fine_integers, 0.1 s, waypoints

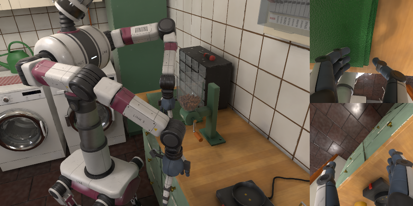R 674 -241 964, 0 0 -100, 0 100 0, 126, tips 0 -75 145, 23 74 147, 0 74 147, -23 74 147. L 443 192 931, -4 5 -100, 66 -75 -7, 55, tips 0 37 145, 23 -36 147, 0 -36 147, -23 -36 147. Camera 920 -774 1640, -44 76 -49, 88 47 -6
67362,-24111,96397,0,31413,-2,12610,0,-7530,14509,2303,7362,14675,0,7362,14675,-2303,7362,14675,44280,19170,93095,-28792,-10844,358,5520,0,3711,14463,2303,-3586,14674,0,-3579,14654,-2303,-3572,14650

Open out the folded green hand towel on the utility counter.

67378,-24108,96380,-9,31414,-1,12610,0,-7528,14510,2303,7360,14675,0,7360,14675,-2303,7360,14675,44277,19187,91395,-28784,-10937,419,5577,0,3751,14467,2303,-3552,14678,0,-3612,14658,-2303,-3641,14654
